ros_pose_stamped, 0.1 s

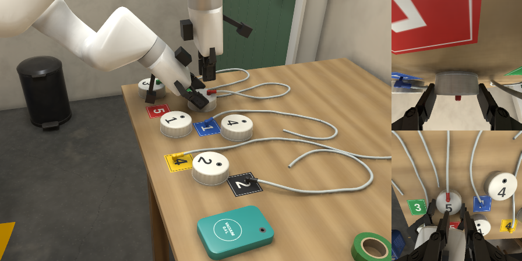R 714 -73 116, 7 -1 -100, -17 -99 0, 27. L 705 -47 36, 67 -23 -71, 32 95 0, 73. Camera 354 -819 503, 34 75 -57, 92 -40 2
right_pose: {position: {x: 0.7140, y: -0.0730, z: 0.1164}, orientation: {x: 0.996, y: -0.086, z: 0.033, w: 0.002}}
right_gripper: {position: 0.0268}
left_pose: {position: {x: 0.7055, y: -0.0469, z: 0.0355}, orientation: {x: 0.149, y: 0.912, z: -0.062, w: 0.378}}
left_gripper: {position: 0.0727}

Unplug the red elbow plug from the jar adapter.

right_pose: {position: {x: 0.7167, y: -0.0607, z: 0.1007}, orientation: {x: 0.996, y: -0.082, z: 0.034, w: 0.002}}
left_pose: {position: {x: 0.6870, y: -0.0507, z: 0.0354}, orientation: {x: 0.148, y: 0.912, z: -0.061, w: 0.378}}
left_gripper: {position: 0.0617}
